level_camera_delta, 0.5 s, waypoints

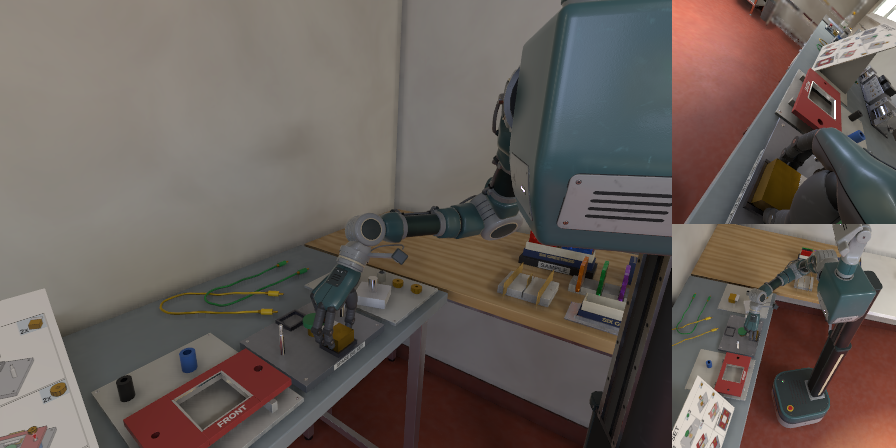R 0 442 639, 0 100 0, -67 0 -74, 44, tips 14 17 124, 23 75 125, 6 76 125, -10 42 56, -22 42 51. Base. Camera 477, 0 31 95, 100 1 0

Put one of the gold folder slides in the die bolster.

R500500500500501500505t500497500i500503500m500503500r500500500l500500500 B500499500
